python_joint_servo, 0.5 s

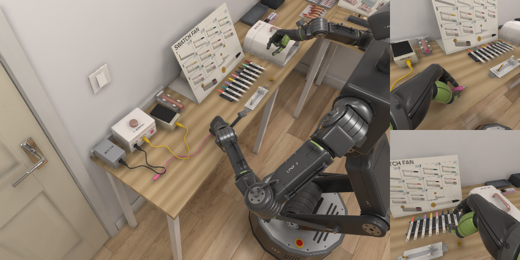R joints 17 57 -19 132 36 -71 89, 463 -224 185, 29 53 -80, 88 -48 0, 17, tips 15 25 125, 15 70 126, 6 43 74, -10 40 66, -21 39 60. L joints 25 58 -50 106 73 -32 31, 436 164 32, -13 -59 -80, -98 20 1, 1, tips 15 -35 125, 16 -58 126, 7 -45 63, -10 -42 56, -22 -42 51. Torso joints 419. Base. Camera 63 928 1119, 35 -49 -80, -81 -59 1
right.servo_j([0.298, 0.990, -0.330, 2.309, 0.624, -1.232, 1.556])
right.gripper.move(0.017)
right.move_thumb(0.015, 0.025, 0.125)
right.move_index(0.015, 0.070, 0.126)
right.move_middle(0.006, 0.043, 0.074)
right.move_ring(-0.010, 0.040, 0.066)
right.move_little(-0.021, 0.039, 0.060)
left.servo_j([0.444, 1.018, -0.876, 1.857, 1.269, -0.558, 0.538])
left.gripper.move(0.001)
left.move_thumb(0.015, -0.035, 0.125)
left.move_index(0.016, -0.058, 0.126)
left.move_middle(0.007, -0.045, 0.063)
left.move_ring(-0.010, -0.042, 0.056)
left.move_little(-0.022, -0.042, 0.051)
torso.move(0.419)
base.move(0.000, 0.000, 0.000)

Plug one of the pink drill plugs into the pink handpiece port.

right.servo_j([0.300, 0.989, -0.330, 2.308, 0.625, -1.232, 1.555])
right.move_index(0.015, 0.069, 0.126)
right.move_little(-0.021, 0.039, 0.059)
left.servo_j([0.329, 0.982, -0.842, 2.061, 0.908, -0.619, 0.866])
left.gripper.move(0.000)
left.move_thumb(0.016, -0.045, 0.122)
left.move_index(0.017, -0.049, 0.123)
left.move_little(-0.021, -0.041, 0.051)
